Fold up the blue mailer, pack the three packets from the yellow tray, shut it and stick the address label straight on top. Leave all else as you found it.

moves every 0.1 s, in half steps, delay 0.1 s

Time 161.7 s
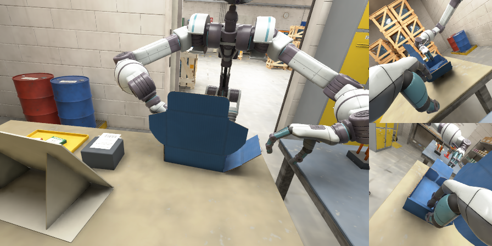C526 R491609431501600499597499475004t522542652i532565654m506566654e420552535 L594600399462592510589540476074t521489654i530395655m506395654e692556479

hold
hold
hold
hold
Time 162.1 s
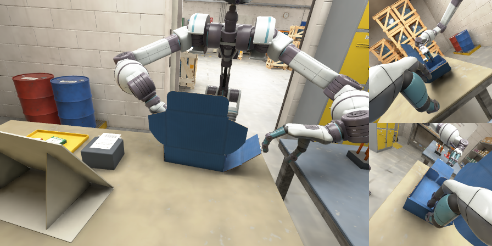C526 R491609431501600500597499476004t522542652i532565654m506566654e420552535 L593601401461591510589540478074t521489654i530395655m506395654e693557480

hold
L497500496
L496500495
hold
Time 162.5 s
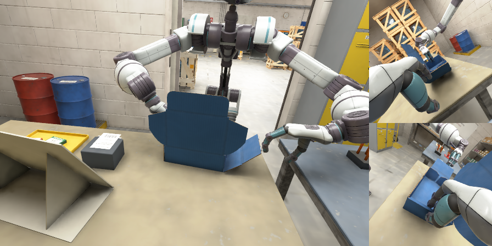C526 R491609431501600500597499476004t522542652i532565654m506566654e420552535 L593600401461591510589541478074t521489654i530395655m506395654e693557480

L497502496
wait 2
R496518500i497479490m501493497
R498518499
R501518498e501498498
